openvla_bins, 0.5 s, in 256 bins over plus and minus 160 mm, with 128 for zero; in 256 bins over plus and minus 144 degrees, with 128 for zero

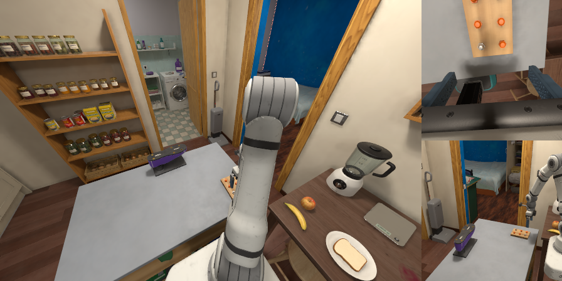R 168 227 772, 0 80 60, 92 -24 32, 110. Base. Camera 791, 0 -79 -61

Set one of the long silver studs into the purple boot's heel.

125 133 132 128 131 131 162 128 128 128
